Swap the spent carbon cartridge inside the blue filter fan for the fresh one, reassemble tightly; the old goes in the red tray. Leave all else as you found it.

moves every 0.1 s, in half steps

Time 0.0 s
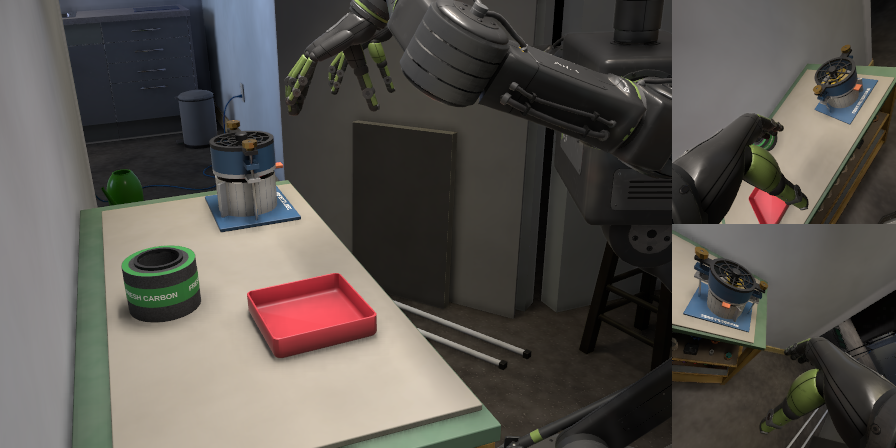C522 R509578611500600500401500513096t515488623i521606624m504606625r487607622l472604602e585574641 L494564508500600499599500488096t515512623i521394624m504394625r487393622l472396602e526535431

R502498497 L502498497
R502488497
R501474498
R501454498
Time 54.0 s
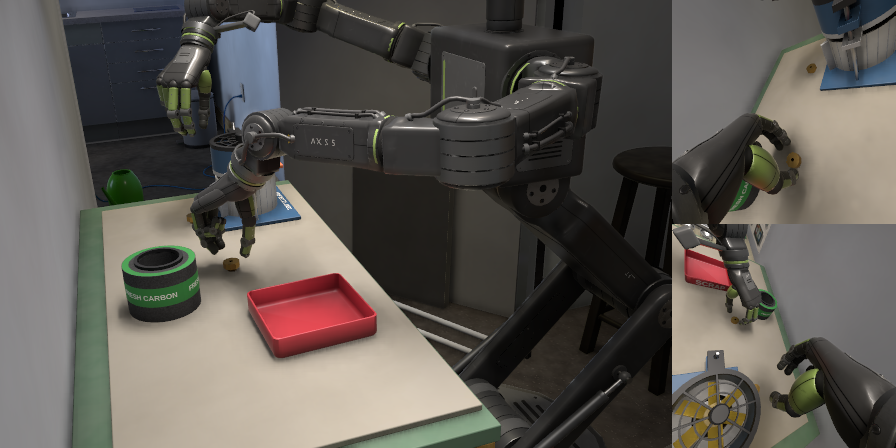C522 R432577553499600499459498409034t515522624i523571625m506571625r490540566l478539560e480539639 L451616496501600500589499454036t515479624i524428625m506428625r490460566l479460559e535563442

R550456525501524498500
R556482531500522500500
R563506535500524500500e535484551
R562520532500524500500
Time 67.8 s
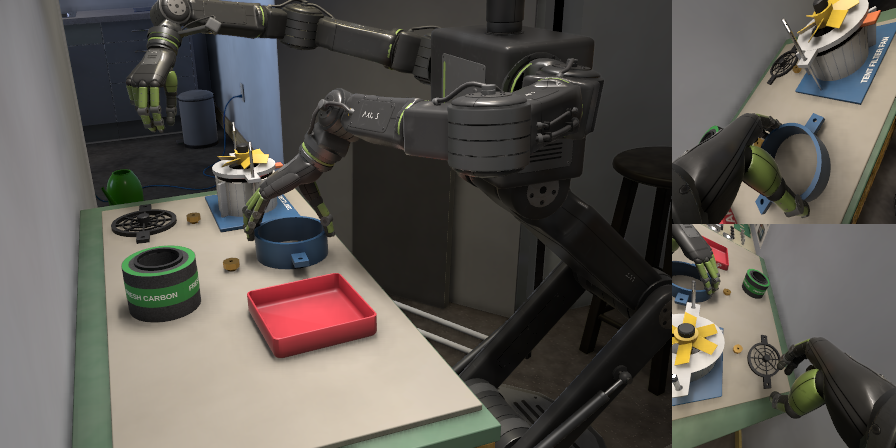C522 R410583578500600497469497405034t515522624i524571625m506571625r490540566l479539559e478549641 L474616510501600498598498478096t515519620i521390622m504391624r488395621l472397603e538559440

R520496493500504500500t500502500i500499500m500498500 Lt499494502i499508503m500505501r500502501
R544494484500510500500t501508499i499496500m500496499r500500498l500500499 Lt499500500i500501500m500500501r500501500
R570490476502516501500t500503500i500498500m500498500r501500500l501500500 Lt500502499i500498499m500498499r500498500l500498499
R588488469502522501500t500498500i500501500m500501500r500500501l500500501e532474549 L503498499t500504497i500496497m500496497r500496499l500496497
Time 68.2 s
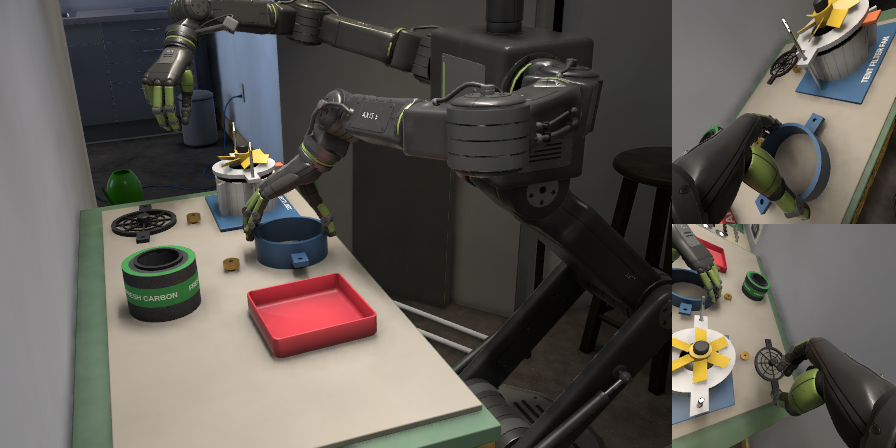C522 R421582574499600498461498408027t516527624i524569625m506568625r490540565l479539559e481548648 L474616510501600498598498478096t515521619i521387621m504389623r488393621l472396602e538559440

R600492464503524499500t499496501i500502500l500500501e533468543 L503486499t500506495i500489492m500490492r500483490l500486489
R604494462503526499500i500501500m500502500 L501470498t500508494i500490492m500489492r500486491
R601502462503524499500 L502456497t500504497i500494496m500493495
R592506466501522498500 L503446488i500499499r500497498l499494495
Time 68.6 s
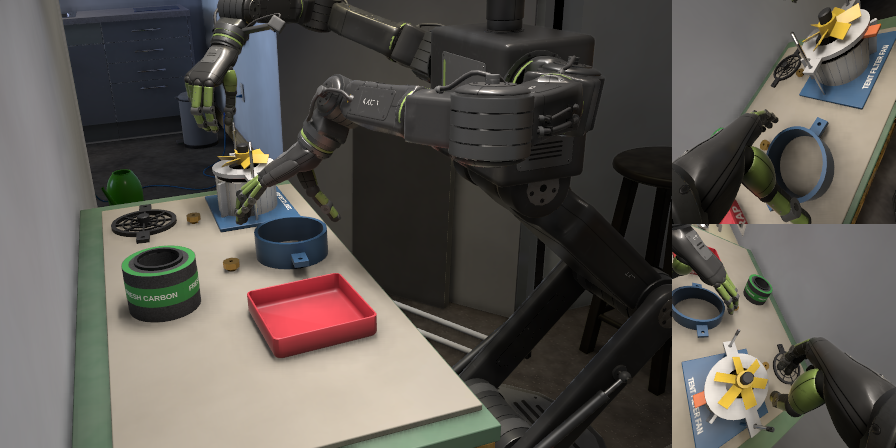C522 R442582566499600500445499416032t515523625i524570625m506570625r490540566l478539560e487541655 L474609509502600498598498478096t515528613i521378614m504378615r488378612l472385594e539556440

R568514475501518498500 L507442465499502502500
R541518485501512498500 L510442441
R521512492500506500500 L510448427500502500500
L512456425
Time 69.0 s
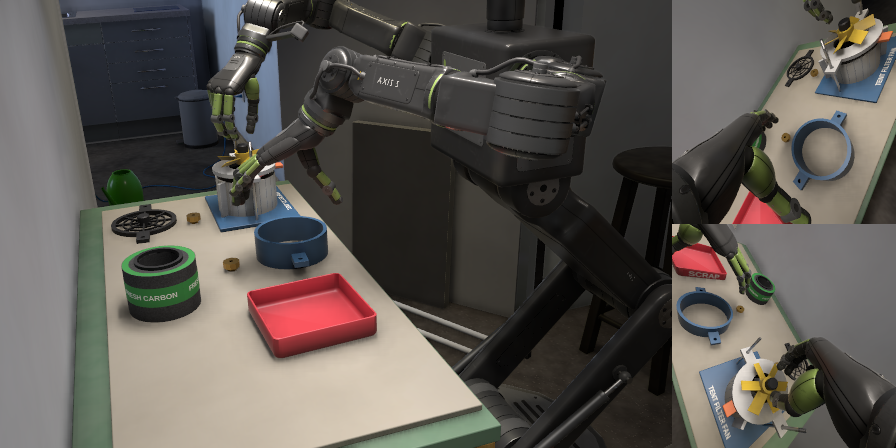C522 R449585563499600500439499421032t515523625i524570625m506571625r490540566l478539560e488540655 L476598496501600498597498477096t515528614i521378614m504378615r488377612l471381591e549553435

L510470441500502500500
L507478460
L505488480
hold
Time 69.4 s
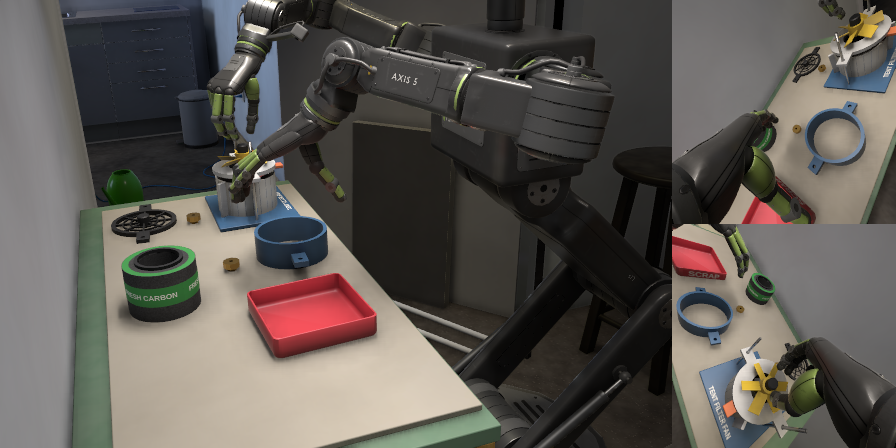C522 R449585563499600500439499421032t515523625i524570625m506571625r490540566l478539560e488540655 L477594489501600498597498476096t515528614i521378614m504378615r488377612l471381591e556553432

hold
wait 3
L501498503
hold
hold
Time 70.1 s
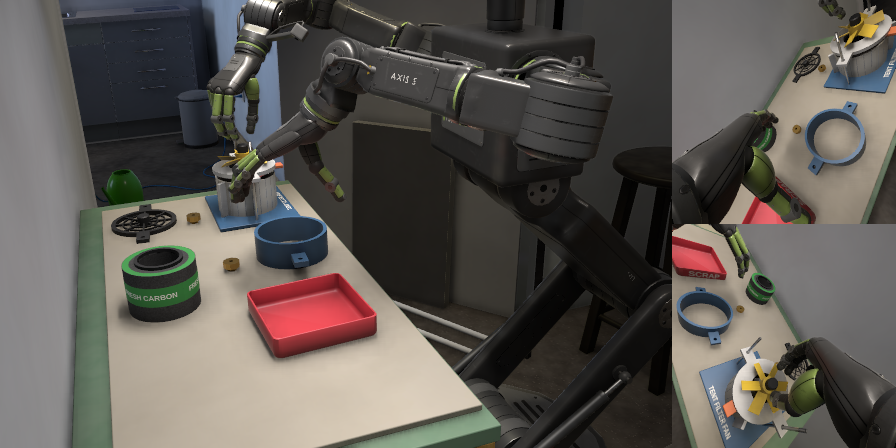C522 R449585563499600500439499421032t515523625i524570625m506571625r490540566l478539560e488540655 L477594489501600498597498476096t515528614i521378614m504378615r488377612l471381591e556553432

hold
R501514498
R501530498t500506500i500495500m500495500
R502534501e497506501
